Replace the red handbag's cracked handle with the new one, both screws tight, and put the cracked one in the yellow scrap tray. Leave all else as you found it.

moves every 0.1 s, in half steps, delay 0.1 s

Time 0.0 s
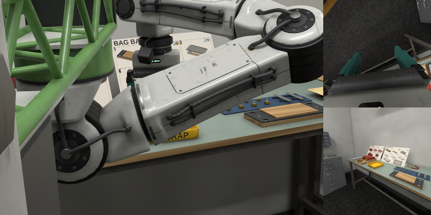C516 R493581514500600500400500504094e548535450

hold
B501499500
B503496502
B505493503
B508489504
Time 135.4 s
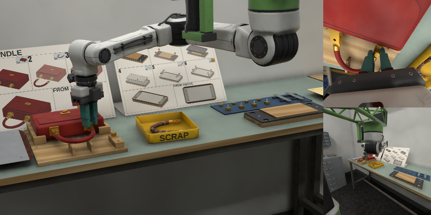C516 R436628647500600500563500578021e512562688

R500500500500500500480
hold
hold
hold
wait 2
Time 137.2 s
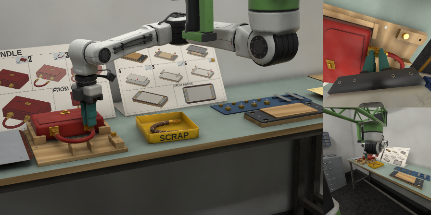C516 R436629647500600500554500416015e512561688

R500498500500610500500
R500498500500612500500e503494501
R502498499500612500500
R500498500500610500500e500496500
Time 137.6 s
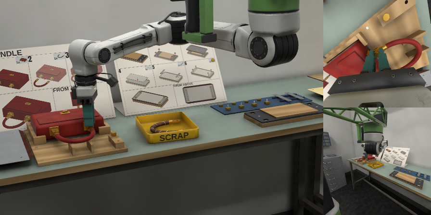C516 R436628647500600500475500403015e511560688

R500498500500610500500
R500498500500610500500e499490498
R500498500500612500500
R500498500500612500500
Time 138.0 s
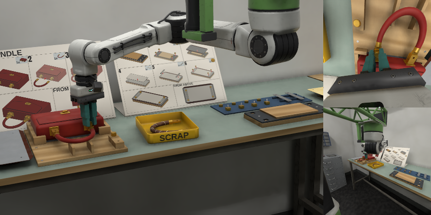C516 R436629647500600500408500462015e511559688

R500498500500612500500e503492501
R502498499500612500500
R501498497500606500500e497492497
R500498500500566500500
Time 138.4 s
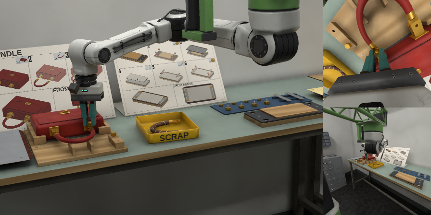C516 R436629647500600500408500540015e511558688

R500498500500526500500
hold
hold
R500498500500500500510
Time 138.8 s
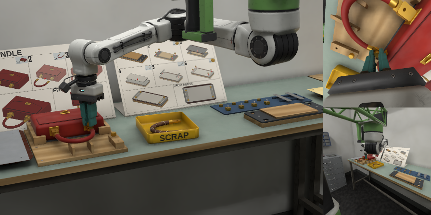C516 R436628647500600500414500550015e511558688

R500498500500500500508
hold
hold
hold
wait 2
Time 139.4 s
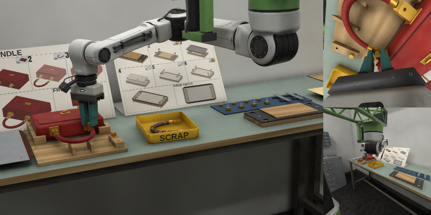C516 R436628647500600500414500550022e511558688

R500488500
R500476500500496500500
R504468500500484500500
R509472496500466500500
R516478492500438500500e508484505
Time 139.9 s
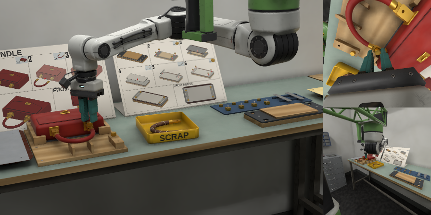C516 R437624647500600500410500543023e512555688

R522488489500412500500e509490507
R525496488500398500500e513504512
R527500487500394500500e513506512
R528500485500392500500e510504509
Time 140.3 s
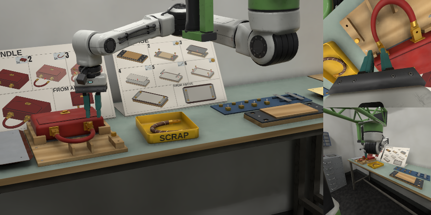C516 R442621645500600500402500479023e515555690

R527498485500390500500e510506509
R527500487500390500500e510506509
R527500487500390500500e510508509
R527500485500390500500e510508509
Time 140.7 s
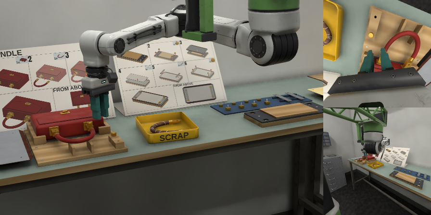C516 R448621642500600500449500414023e517556692

R527500485500390500500e509502507
R527504485500392500500e509504507
R527510487500398500500e507512506
R522518489500418500500e504518505
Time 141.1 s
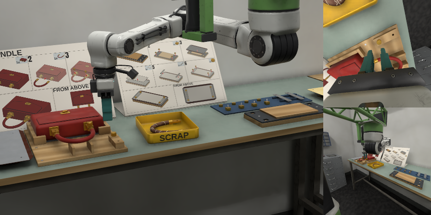C516 R453622639500600500527500404023e519557694

R514528492500442500500e501520502
R507540495500470500500e497522499
R502546499
R500538500
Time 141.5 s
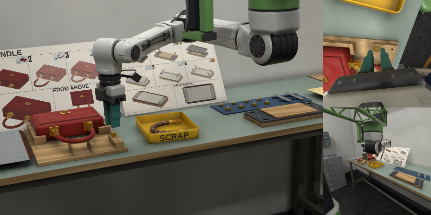C516 R456631637500600500560500420023e519562695

R500526500
R502512499
hold
R500500500
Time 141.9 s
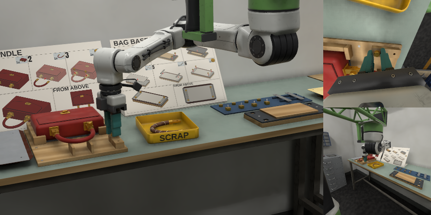C516 R456634637500600500559500419023e519565695

hold
hold
hold
R500500500500500500478
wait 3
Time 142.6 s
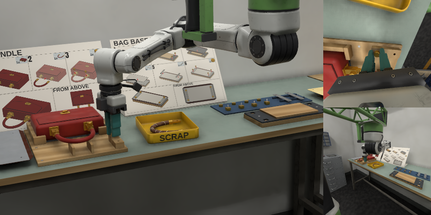C516 R456634637500600500559500419015e519565695

hold
hold
R500492500
R500482500
R500464500500496500500
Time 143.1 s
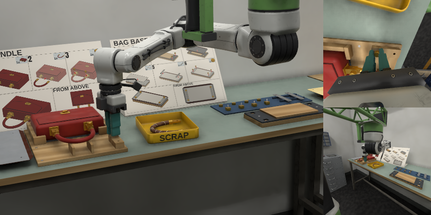C516 R456633637500600500559500419015e519564695

R496446501500492500500
R485440499500472500500e493462492
R468450500500444500500e478470481
R452468499502418499500e472486477
